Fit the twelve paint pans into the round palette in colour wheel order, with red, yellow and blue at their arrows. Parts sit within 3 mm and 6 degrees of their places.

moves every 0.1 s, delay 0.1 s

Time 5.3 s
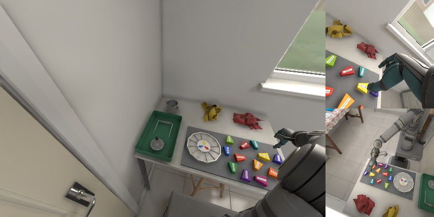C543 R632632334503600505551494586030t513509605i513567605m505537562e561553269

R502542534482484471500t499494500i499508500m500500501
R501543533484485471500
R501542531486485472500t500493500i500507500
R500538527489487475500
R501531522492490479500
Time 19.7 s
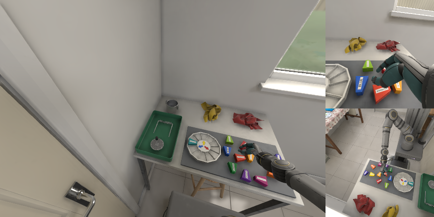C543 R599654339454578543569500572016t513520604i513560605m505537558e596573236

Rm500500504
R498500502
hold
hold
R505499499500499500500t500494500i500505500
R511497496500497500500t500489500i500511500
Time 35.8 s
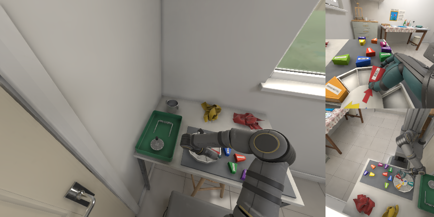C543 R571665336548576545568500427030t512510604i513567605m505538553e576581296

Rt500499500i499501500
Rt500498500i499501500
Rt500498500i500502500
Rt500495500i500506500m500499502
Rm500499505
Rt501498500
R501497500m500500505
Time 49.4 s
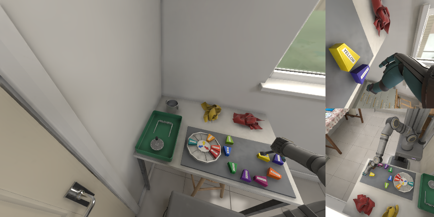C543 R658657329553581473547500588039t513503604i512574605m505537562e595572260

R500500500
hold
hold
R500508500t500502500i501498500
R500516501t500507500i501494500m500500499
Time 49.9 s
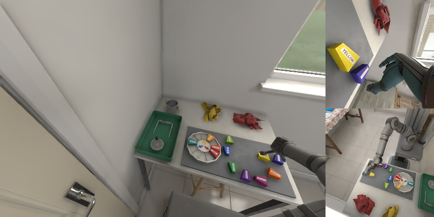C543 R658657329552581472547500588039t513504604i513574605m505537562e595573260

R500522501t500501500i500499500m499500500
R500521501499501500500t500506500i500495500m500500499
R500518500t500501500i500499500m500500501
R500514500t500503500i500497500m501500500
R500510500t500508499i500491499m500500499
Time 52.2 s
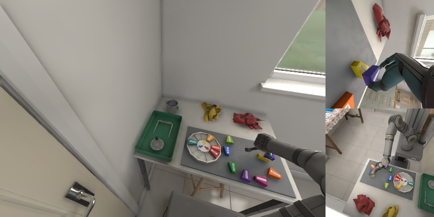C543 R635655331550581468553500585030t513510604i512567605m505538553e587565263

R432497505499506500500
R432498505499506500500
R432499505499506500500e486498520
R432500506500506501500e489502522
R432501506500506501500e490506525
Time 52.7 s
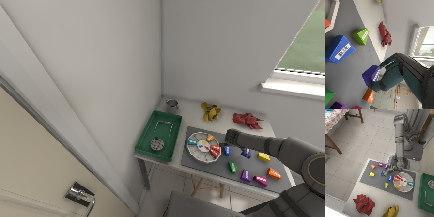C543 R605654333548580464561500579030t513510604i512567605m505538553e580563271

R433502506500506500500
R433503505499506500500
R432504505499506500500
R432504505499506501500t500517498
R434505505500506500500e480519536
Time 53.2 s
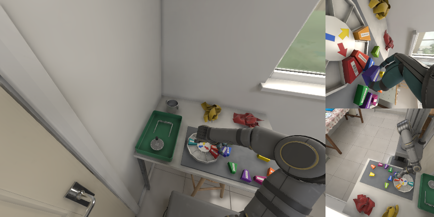C543 R576655336544580460568500574030t513510604i512567605m505538553e573567285

R438505505500505500500e479521534
R446505505500505500500
R456504504
R471502502500503501500
R483501501
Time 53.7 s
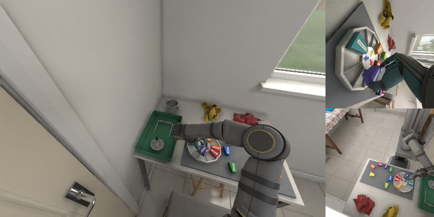C543 R551657338541580456573500569030t512510604i512567605m505538553e565575297

R492500500
R497500500
R499500500500500500500
hold
hold
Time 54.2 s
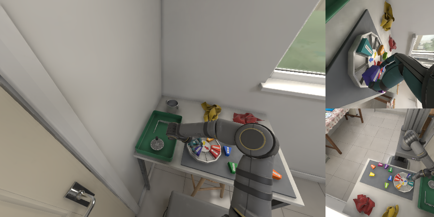C543 R548657338540580456573501568030t512510604i512567605m505538553e564576298

hold
hold
R501499500
R502499500
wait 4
R501502500
R501504500500499500500
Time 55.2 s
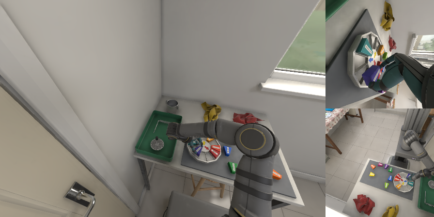C543 R548658338540580456573500568030t512510604i512567605m505538553e564575298

R501506499
R501507499
R500507499
R500507500t499516498i502484498
R501507500
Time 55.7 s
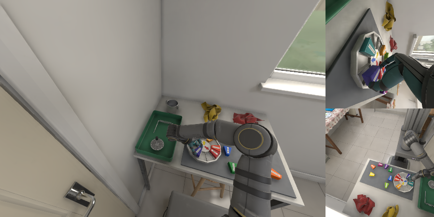C543 R548661337541580456573500569030t512510604i513567605m505538553e563577299

R501506500
R501506500
R500506500
R501506500t502516498
R501504500
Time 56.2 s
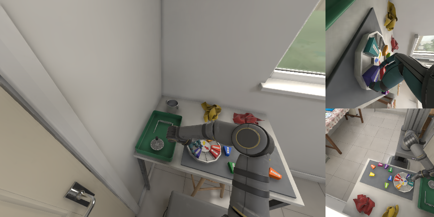C543 R548663338541580456573501568030t511510604i513567605m505538553e563579300

R501502500
hold
hold
R501500500t502515499i501485498
R501501500t501507500i501493500
Rt499500500i500501500
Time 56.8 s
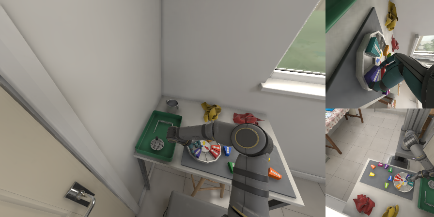C543 R548664338541580456573500569030t512510605i513567606m505538553e563579300

Rt499499500
Rt500499500i500502500
Rt500498500i500502500
Rt500496500i500504500
Rt501495500i500505500m500499504
Rt501497500m500500505
R500496500m500500505
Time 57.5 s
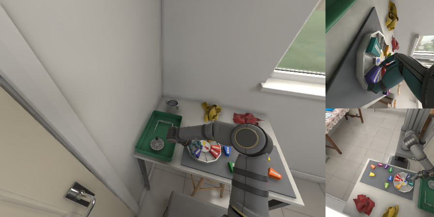C543 R548664338541580456573500569039t512504605i513574606m505537556e563579301

R500491500m500500505
R504486500500499500500m500499504
R510483500500497500500m500499503
R522483501500493500500m500500502
R537484502501488501500e522478473
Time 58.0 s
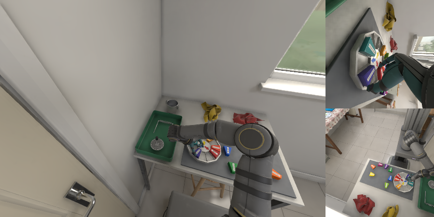C543 R551659338542580458570500571040t512503605i513575606m505536562e565575297

R551487502501484501500e527475463
R560489502501481502500e528474456
R564493502501479502500e524475453
R564497502501479501500e520479454
R559501501501481501500e516485461
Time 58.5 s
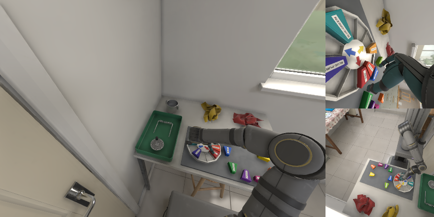C543 R576655340550582472548501588040t512503605i513575606m505537562e576564279

R550503501501484501500e512491469
R538503501501488501500
R524503501501492501500
R513502501
R506501501
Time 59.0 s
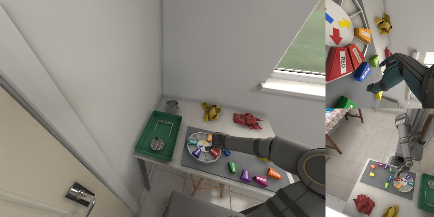C543 R591657340553583482533500595040t512503605i513575606m505537562e579562270

R503500501500499500500
hold
hold
hold
R501508500t501501500i500499500
R501516500t501506500i500495500m500500499
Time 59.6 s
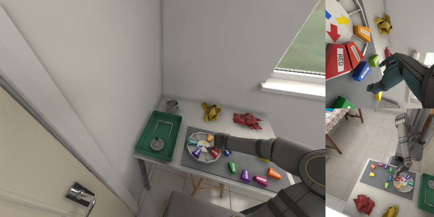C543 R592657341553583482532500595040t512503605i513575606m505537562e580562270

R501522500t500501500i500501500m500500501
R500522501500499500500t500505500i500496500m500500499
R500519501t500501500i500499500m500500501
R500514500t500502500m500499500
R500509500t500507500i500493500m500500499
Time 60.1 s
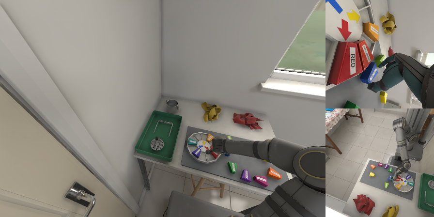C543 R592665341553583483531500595033t513508605i513571606m505537562e584567275

R501505500t500499500i500496500m499500500e505506502
Ri499500500m500500501
Rt500505500i500496500m500500501
R500501500t501513499i501490499m500500497
Rt501517498i501486498m500500497
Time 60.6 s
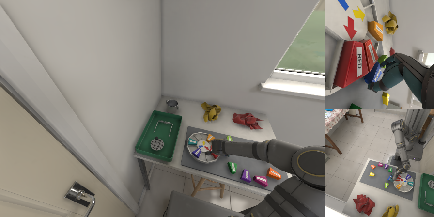C543 R592667341553583483531500595031t513509605i513568606m505536562e585569275

Rt501515498i501486498m500500497
Rt501516498i501484498m500500497
hold
Rm500500497
hold
R500500500
Rm500500498
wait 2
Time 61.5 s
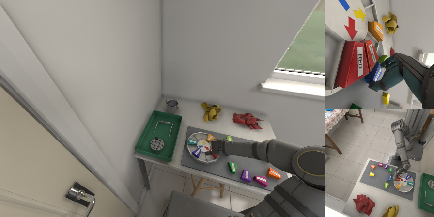C543 R592667341553583483531500595029t512510605i512568606m505537554e585569275

R500492500m500501498
R500484500
R499474500500499500500
R498470501500497500500
R494475502500492500500e487482482
R488484502500484500500e490486482
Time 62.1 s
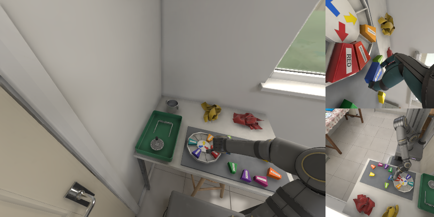C543 R592659341553583484529500596030t512510605i512567606m505538553e580562269

R482491503500475500500e492488482
R477494503500468500500e492489480
R473496503500464500500e494491479
R472497503500463500500e499495479
R472497502500462500500e507499479
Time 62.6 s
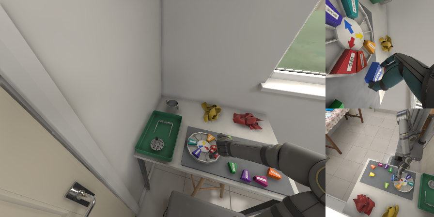C543 R583655343556583507488500599030t512510605i512567606m505538553e577558261

R473498501500462501500e515504479
R473499500500462501500e522510480
R473499500500462500500e525515482
R472500500500462500500e526518485
R472501500500462500500
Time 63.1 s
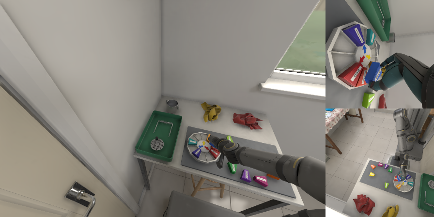C543 R570654344543583536436500577030t512510605i512567606m505538553e585561253

R473502500500462501500
R473503499500462501500
R473504499500462500500
R472505499500462500500
R473505499500463500500
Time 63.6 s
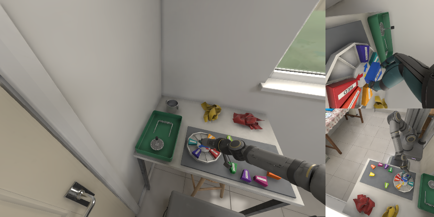C543 R557655345517583553404500529030t512510605i512567606m505538553e595570254

R474505499500465501500e510518522
R478505499500469500500e506515523
R481504499499475500500
R488503499499483500500
R493501500499490500500
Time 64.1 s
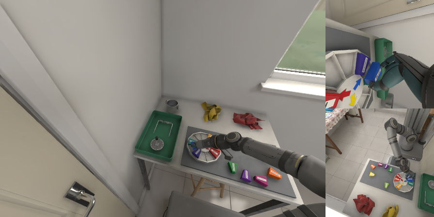C543 R546658344491583555402500483030t512510605i512567606m505538553e598577263

R497500500500495500500
hold
R499500500
hold
R500500500
hold
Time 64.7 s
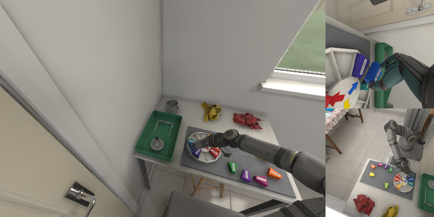C543 R544658344487583554403500476030t512510605i512567606m505538553e598577264

hold
R500501500
R500503501500499500500
R500505501
R500506501
R500507500
R500507500
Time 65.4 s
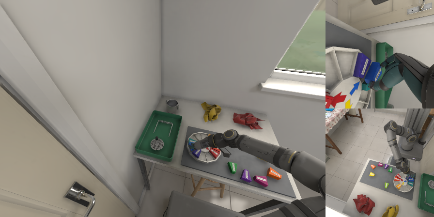C543 R544660344487583554403500475030t512510605i512567606m505538553e598579265

R500507500
R500507500
R501507500
R501507500
R501507500t500516497i502484497
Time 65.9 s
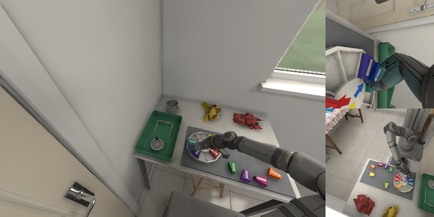C543 R544663344487583554403500475030t512510605i512567606m505538553e599581266

R500505500
R500503500
hold
hold
hold
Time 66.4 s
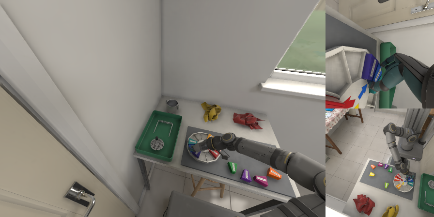C543 R544665344487583554403500475030t512510604i513567605m505538553e599582267

R500500500t500509499i501492499
Rt500501500i500499500
Rt500499500i500501500
Rt500499500i500501500
Rt500498500i500502500
Rt500498500i500502500
Rt500495500i500505500m500499503
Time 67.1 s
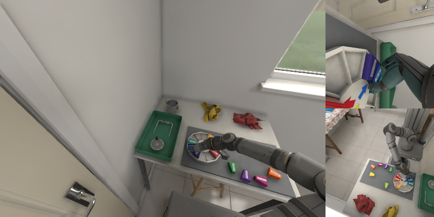C543 R544665344487583554403500475034t512507604i513570605m505538553e599582267

Rt501497500m500499506
Rm500499507
R501497500m500500505
R501492500m500500504
R502486499499499500500
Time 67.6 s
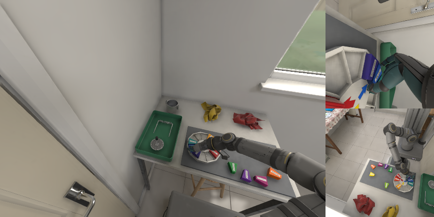C543 R544664344487583554403500475039t513504604i513574605m505536560e599581266

R505483497497497499500
R513484493493494498500
R523486488488489496500
R533489483483485494500
R540490479479482491500
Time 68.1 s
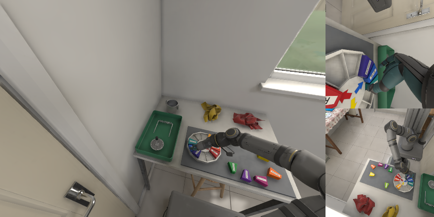C543 R549658341485588545406501467039t513504604i513574605m505536562e596576266

R545491476476479489500
R546491474475478486500
R547493473476477484500
R547495473477477482500
R547498473478477481500
